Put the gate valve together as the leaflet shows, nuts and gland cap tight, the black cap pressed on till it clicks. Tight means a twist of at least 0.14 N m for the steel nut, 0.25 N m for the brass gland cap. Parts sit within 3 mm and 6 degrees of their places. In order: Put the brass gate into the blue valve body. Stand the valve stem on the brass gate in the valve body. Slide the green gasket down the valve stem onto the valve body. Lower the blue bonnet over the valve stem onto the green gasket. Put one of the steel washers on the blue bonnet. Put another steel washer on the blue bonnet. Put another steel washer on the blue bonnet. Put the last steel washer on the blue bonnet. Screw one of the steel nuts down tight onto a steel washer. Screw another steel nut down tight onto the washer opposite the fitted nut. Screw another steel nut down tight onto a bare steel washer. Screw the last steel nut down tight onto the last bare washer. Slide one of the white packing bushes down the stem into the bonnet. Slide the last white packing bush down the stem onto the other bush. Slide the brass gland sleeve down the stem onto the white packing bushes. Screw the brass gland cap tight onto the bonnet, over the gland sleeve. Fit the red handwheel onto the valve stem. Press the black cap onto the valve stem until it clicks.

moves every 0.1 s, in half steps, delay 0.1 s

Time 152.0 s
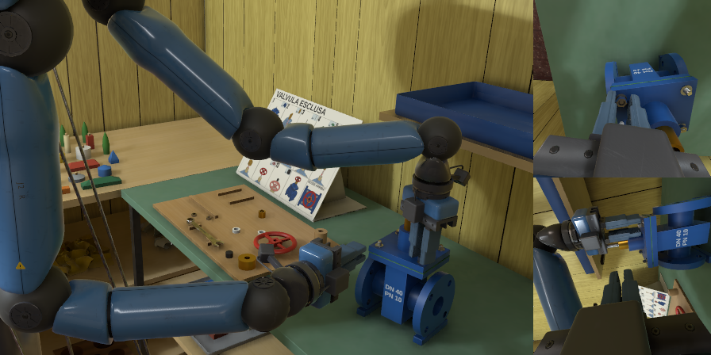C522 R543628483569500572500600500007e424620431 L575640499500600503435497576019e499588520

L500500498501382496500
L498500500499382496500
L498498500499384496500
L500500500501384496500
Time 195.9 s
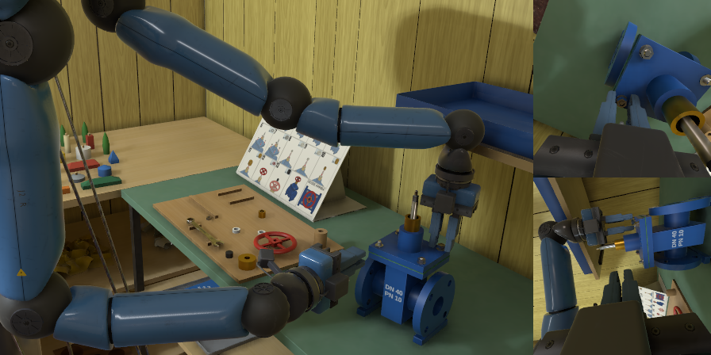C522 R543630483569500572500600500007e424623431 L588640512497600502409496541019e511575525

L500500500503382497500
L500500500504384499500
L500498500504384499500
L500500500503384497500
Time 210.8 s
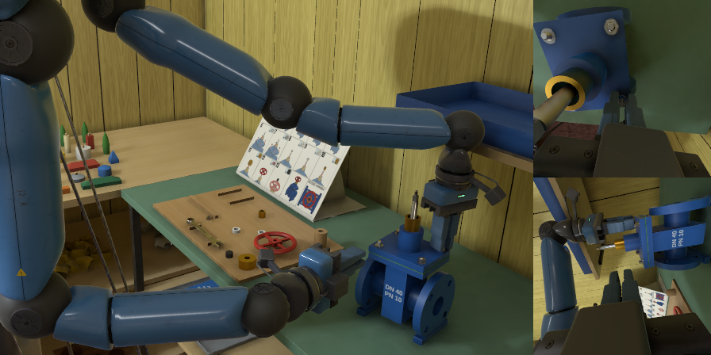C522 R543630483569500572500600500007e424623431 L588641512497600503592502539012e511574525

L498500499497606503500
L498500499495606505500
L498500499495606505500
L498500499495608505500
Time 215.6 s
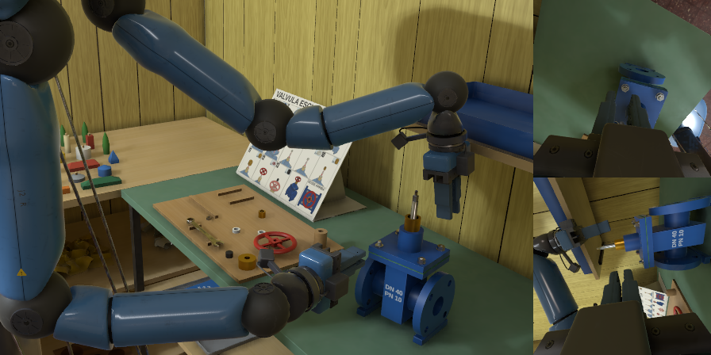C522 R543630483569500572500600500007e424623431 L589616511519598498435511424021e504586526

L486390520495496470500
L456422546495488470500
L431470569494482475500
L415514581493480481500
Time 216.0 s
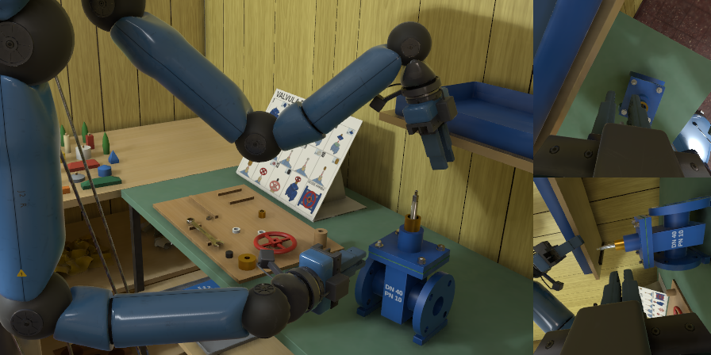C522 R543630482569500572500600500007e424623431 L583599518539592496444521420021e499592529

L410542584496480491500
L411554582497478497500
L413560579498476500500
L413560579497476503500
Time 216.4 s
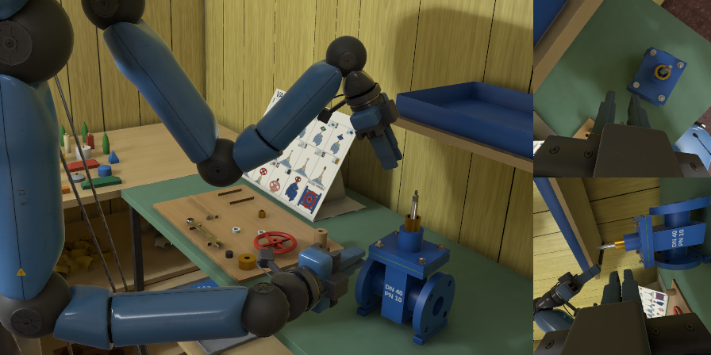C522 R543630483569500572500600500007e424623431 L564608536546589500459521411021e481609537

L411560580497476505500
L409560582498474509500
L407562583499474511500
L407560581497474513500
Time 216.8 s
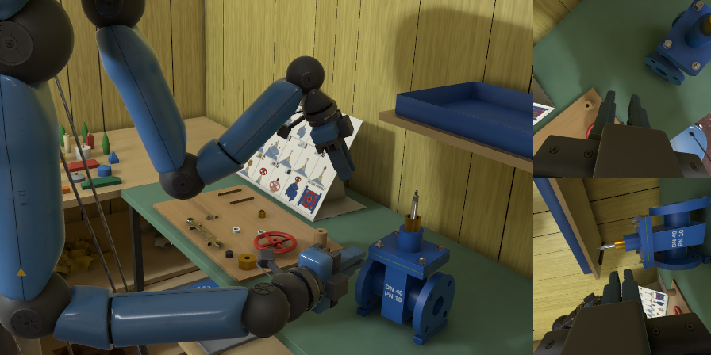C522 R543630483569500572500600500007e424623431 L541623556541591507479517404021e456620543

L407560581498472515500
L409562580498472517500
L408562578496472517500
L406560579494472518500
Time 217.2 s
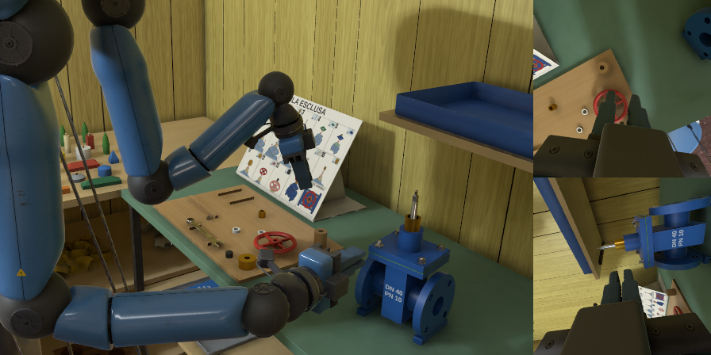C522 R543630483569500572500600500007e424623431 L524634571530595511496513401021e444622544

L404560579495472520500
L404562579493472520500
L406562579490474519500
L406560577490476519500
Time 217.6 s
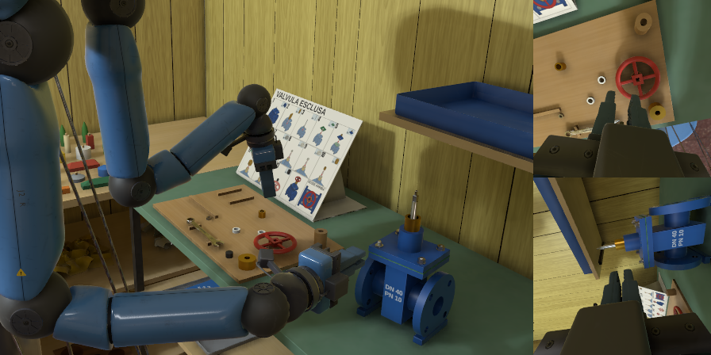C522 R543630483569500572500600500007e424623431 L503647588514598510515507401021e435623542

L405560575488476519500
L407560575486476518500
L410558576490478511500
L414556575495480505500
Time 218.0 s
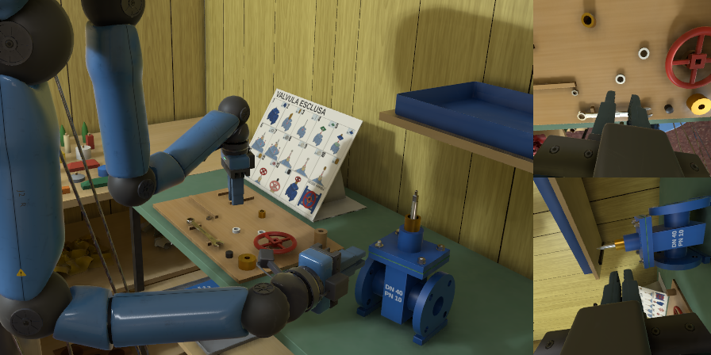C522 R543630483569500572500600500007e424623431 L483660604501600501533500406021e434623543

L424550566499482502500
L437540555500486502500
L454528540502492501500
L471520526502496501500
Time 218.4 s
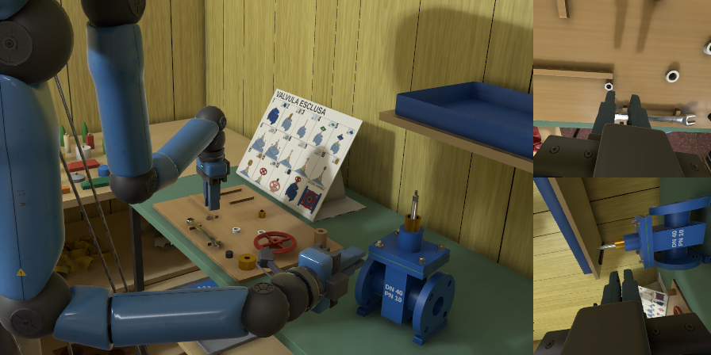C522 R543630483569500572500600500007e424623431 L468670618500600499544499410021e435623546

L485510514
L493504506500498500500
hold
hold
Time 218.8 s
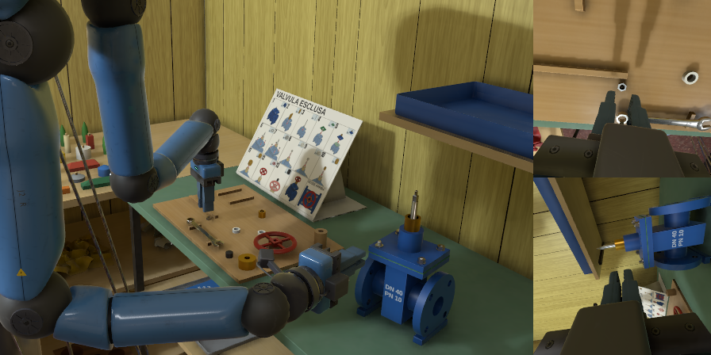C522 R543630483569500572500600500007e424623431 L465672620500600500546500411021e435623547

L503510503500502500500
L505522505
L503526503
L500524502
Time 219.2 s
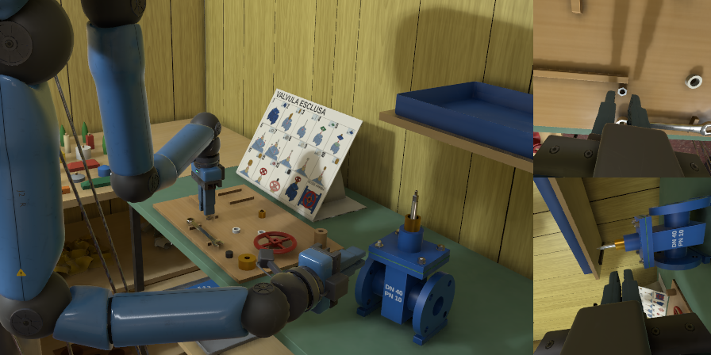C522 R543630483569500572500600500007e424623431 L465675621500600500545500411021e435623547

L500522500
L500518500
hold
hold
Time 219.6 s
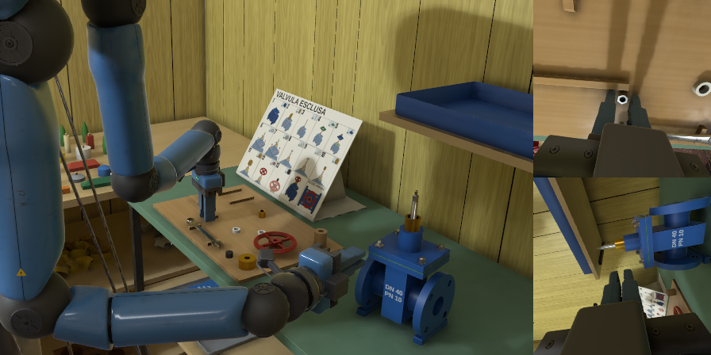C522 R543630483569500572500600500007e424623431 L465680621500600500545500411021e435623547

L500500500502500500489
hold
hold
hold
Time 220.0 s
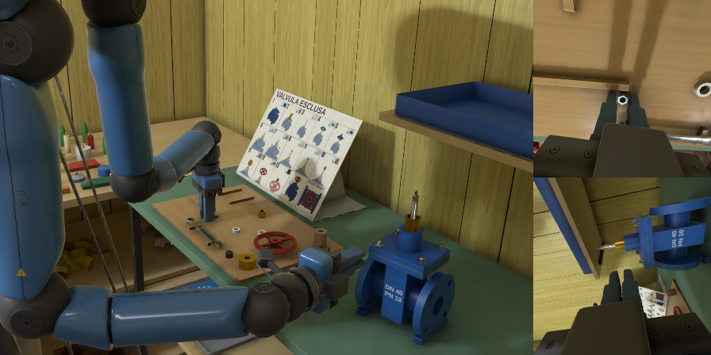C522 R543630483569500572500600500007e424623431 L465680621500600500545500411012e435623547

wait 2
R500496500 L500496500500500500497
R500484500e500484500 L500484500e500484502
R500470500e500466500 L500468500e500466502
R500456500e498458500 L500456500e500458502
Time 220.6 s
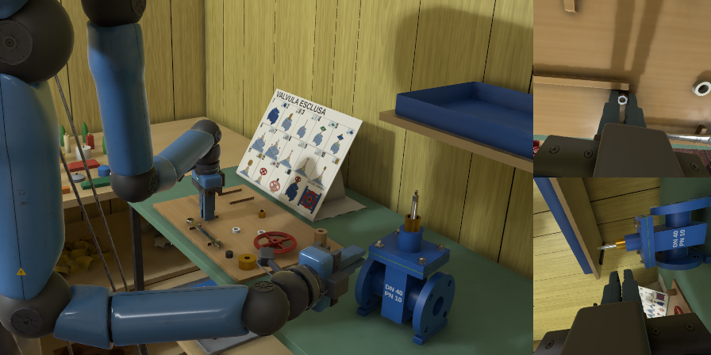C522 R543627483569500572500600500007e424619431 L465677621500600500545500411012e435619547

R498448500e498460500 L500448498e500460502
R498452500e498460500 L500452498e500460502
R500458500e500460500 L500458500e500460502
R500462500e500460500 L500462500e500460502
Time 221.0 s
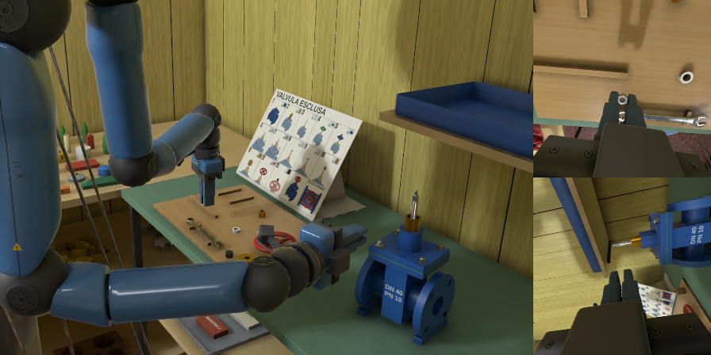C522 R543618483569500572500600500007e423613431 L465668621500600500545500411012e435613547

R500460500e500460500 L500462500e500460502
R500460500e500460500 L500462500e500460502
R500460498e500460500 L498460500e500460502
R500468498e500460500 L498468500e500460500
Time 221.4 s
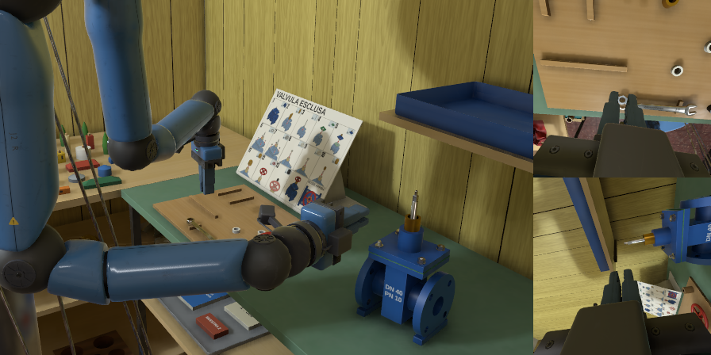C522 R543609483569500572500600500007e423604431 L465659621500600500545500411012e435604547

R500484500e500470500 L500482498e500470500
hold
hold
hold
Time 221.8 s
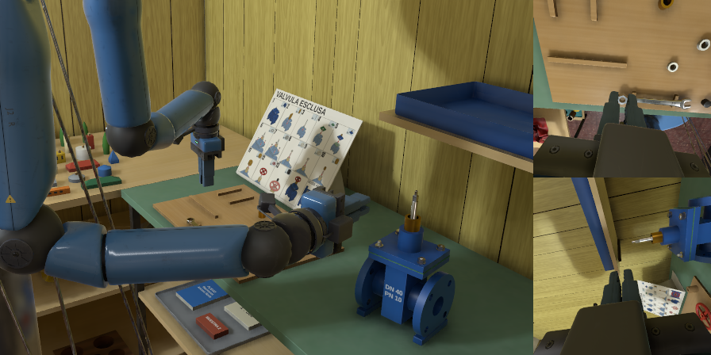C522 R543605483569500572500600500007e424598431 L465655621500600500545500411012e435598547

hold
L503498497
L517494479500492500500
L538488455498482500500
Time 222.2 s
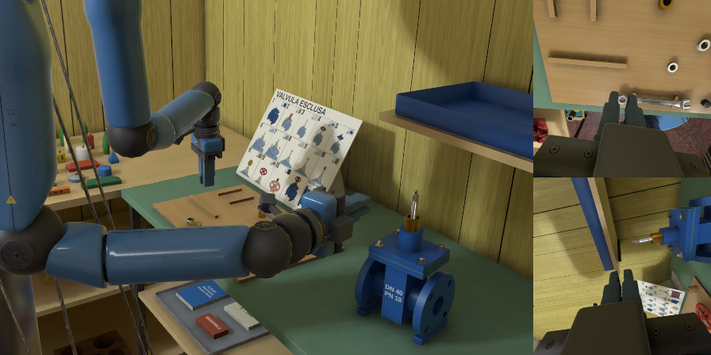C522 R543605483569500572500600500007e424598431 L466655621500600500545500411012e435598546

L561482431498472500500
L576478415500464498500
L582478406500456498500
L582476406498452499500
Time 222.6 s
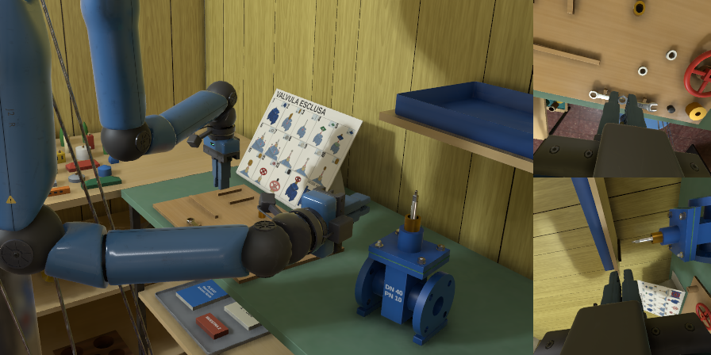C522 R543605483569500572500600500007e424598431 L478652607500600500562500422012e433598541

L582476406498450499500
L584478405498448499500
L584478407497446497500
L584476407497446497500
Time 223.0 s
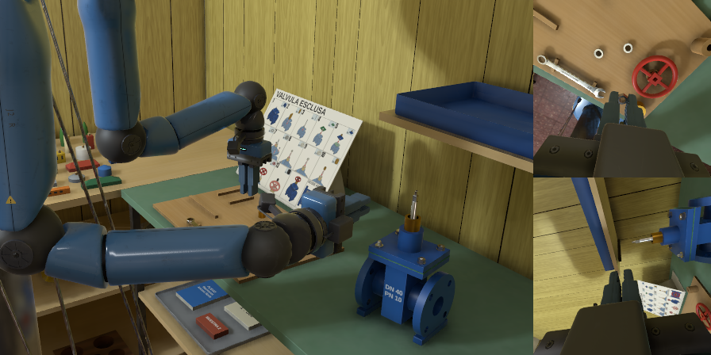C522 R543605483569500572500600500007e424598431 L498646583500600500589500455012e432598540

L584476405497446497500
L584476405496444499500
L584476407496444499500
L586478407497444497500
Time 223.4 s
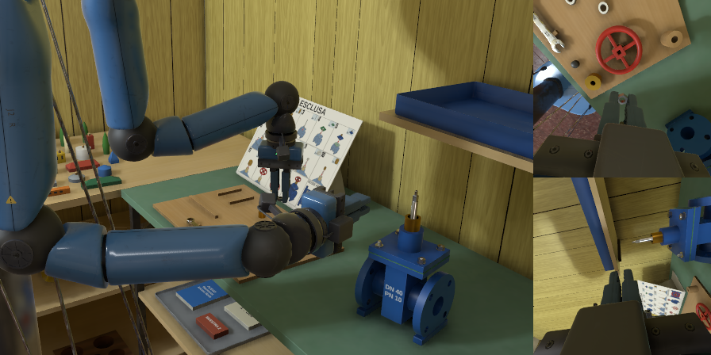C522 R543605483569500572500600500007e424598431 L514642565501600500599499490012e438598542

L586480405497446497500
L586482405498446499500
L586486405498448499500
L586490405498450499500
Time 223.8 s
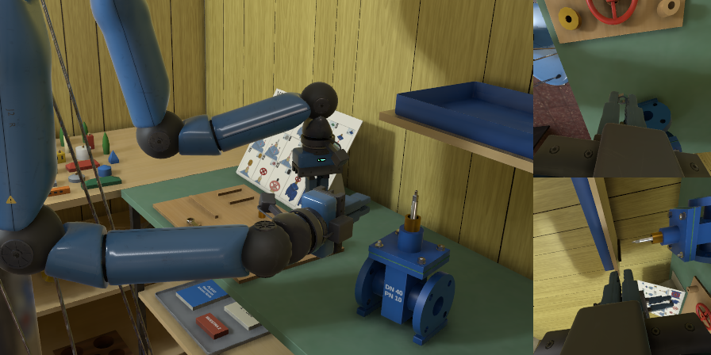C522 R543605483569500572500600500007e424598431 L532637545502600500595498531012e453596541

L582496407498454499500
L579500412497460497500
L568504425498468499500
L553504441498474499500
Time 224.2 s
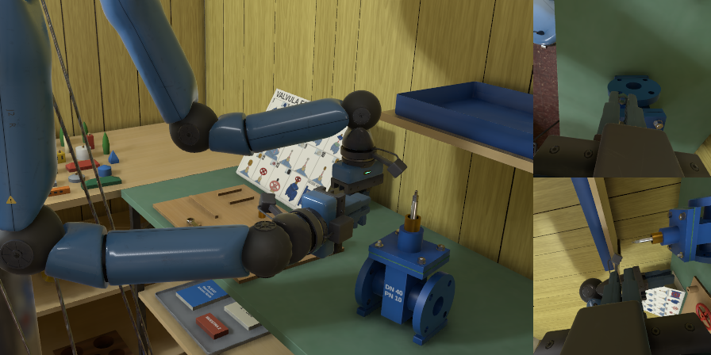C522 R543605483569500572500600500007e424598431 L550637524503600500579497561012e470590535

L537504460498482499500
L523502476500490498500
L512500489500496498500
hold
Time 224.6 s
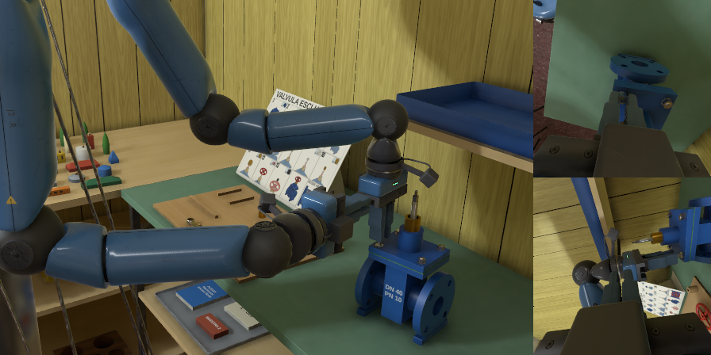C522 R543605483569500572500600500007e424598431 L559638514503600500569498572012e479585530

hold
hold
hold
L500502500
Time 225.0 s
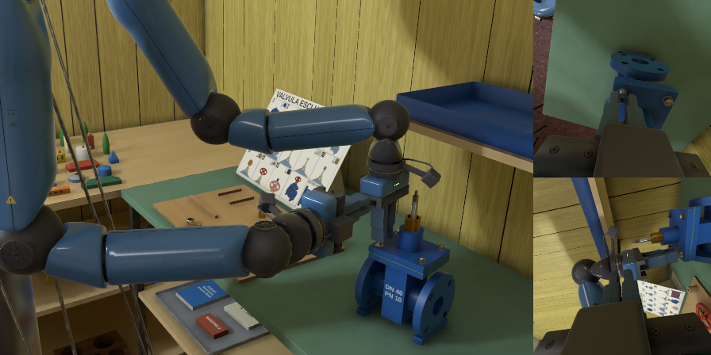C522 R543605483569500572500600500007e424598431 L559638514504600500569498572012e479584530

L500504500
L498506500
L498508500
L500508500
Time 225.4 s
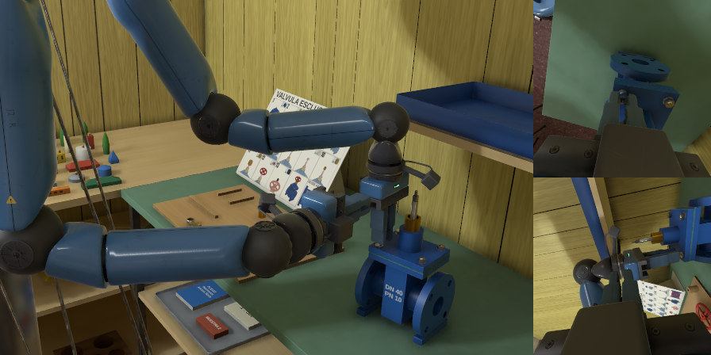C522 R543605483569500572500600500007e424598431 L559639514504600500569498572012e479584530

L500508500
L500506500
hold
hold
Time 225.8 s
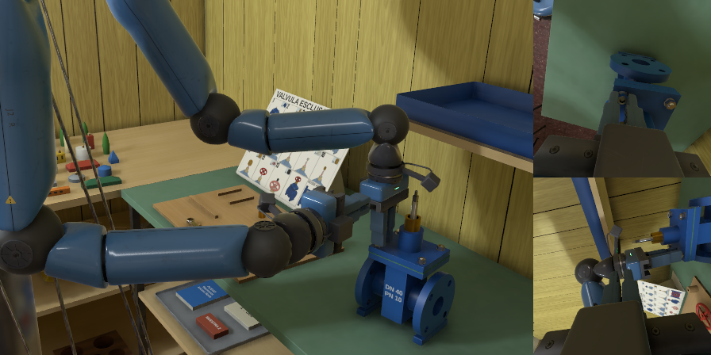C522 R543605483569500572500600500007e424598431 L559640514504600500569498572012e479584530

L498502500500524500500
L498500500502542500507
L498500500502530500500
L498500500500512500500
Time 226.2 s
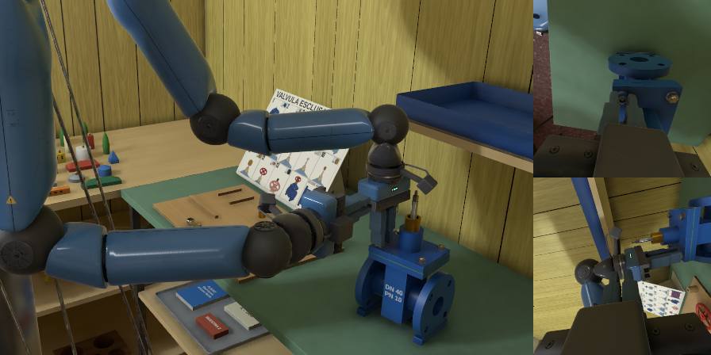C522 R543605483569500572500600500007e424598431 L559640514504600499582497557014e478585530

hold
L500500500500500500491
L499498502
L495498505
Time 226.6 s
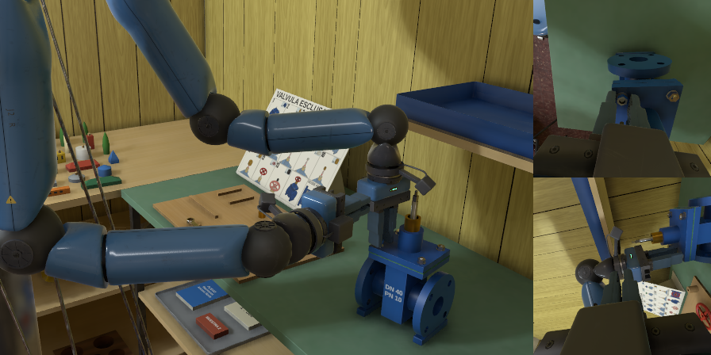C522 R543605483569500572500600500007e424598431 L559640514504600499583497556019e478585530

hold
L499498502
L498498500500500500497
hold
L498498500500500500497
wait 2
L500498500504548499500
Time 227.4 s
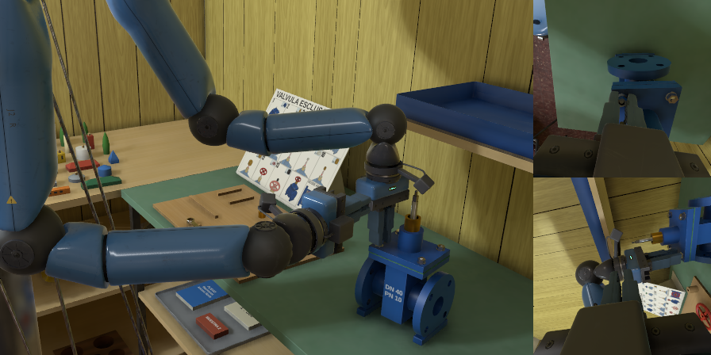C522 R543605483569500572500600500007e424598431 L559640515504600499583497556012e478585531

L498498500506596499500
L498498500504612499500
L498498500504614501500
L499498502506614500500
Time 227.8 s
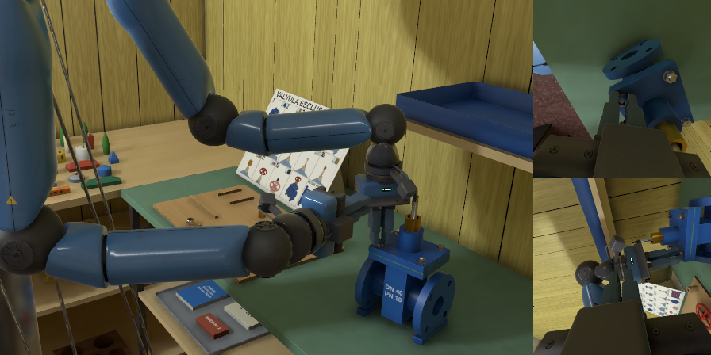C522 R543605483569500572500600500007e424598431 L559640515504600499600496503012e478585531

L498498500506614499500
L498498500504614499500
L498498500504614499500
L498498500506614499500
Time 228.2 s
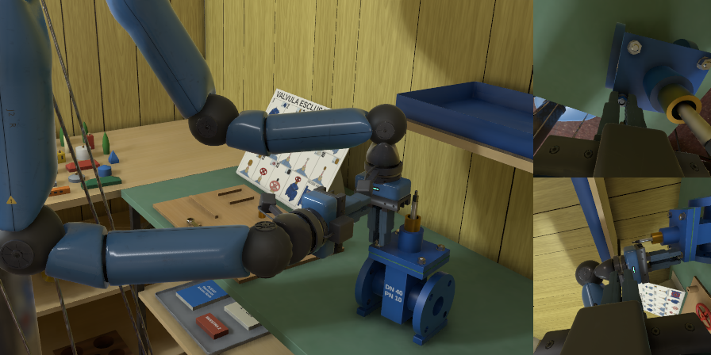C522 R543605483569500572500600500007e424598431 L559640515504600499558497419012e478585531

L498498500506614500500
L498498500506614500500
L498498500504614499500
L499500502504614499500
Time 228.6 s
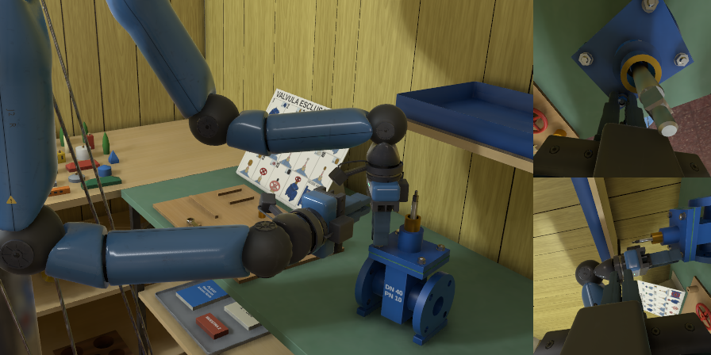C522 R543605483569500572500600500007e424598431 L559640515504600500486500401012e478585531

L499500502506614500500
L498500500506614500500
L500500500506614499500
L498500500504614499500
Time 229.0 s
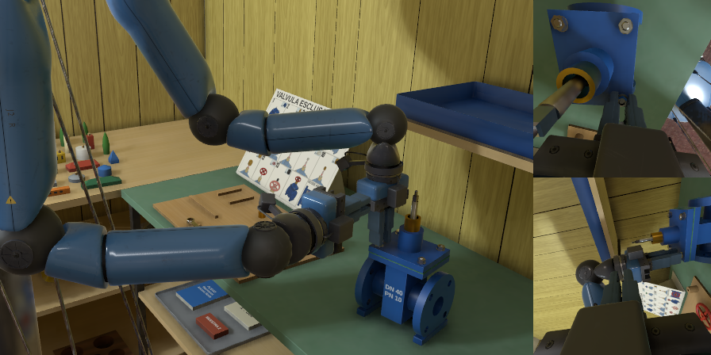C522 R543605483569500572500600500007e424598431 L559640515504600499415503447012e478585531

L498500500506614499500
L499500502506614499500
L498500500506614499500
L498500500506614499500
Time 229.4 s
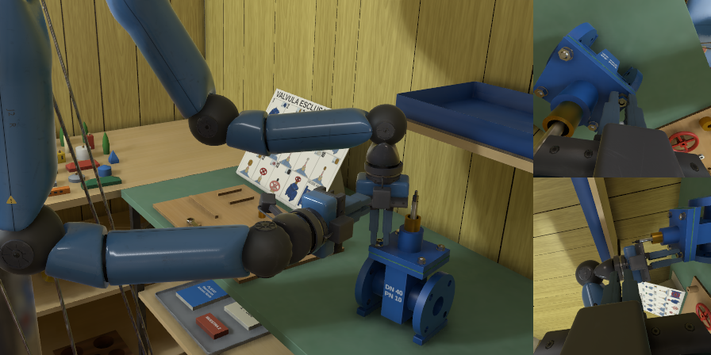C522 R543605483569500572500600500007e424598431 L559640515504600499405504531012e478585531

L498500500504614501500
L498500500504612501500
L498500500504604499507
L498500500504566499500
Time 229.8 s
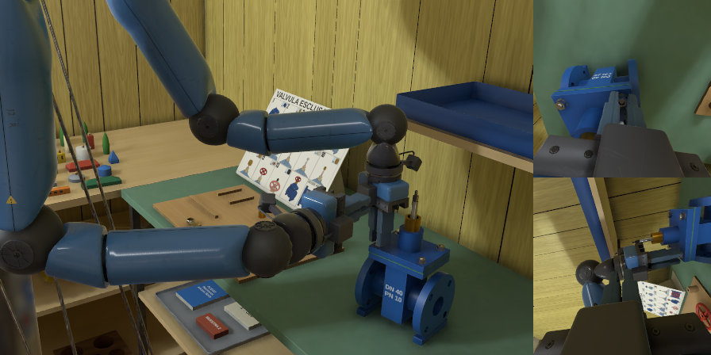C522 R543605483569500572500600500007e424598431 L559640515504600499462502592012e478585531

L499500502502524500500
hold
L500498500
hold
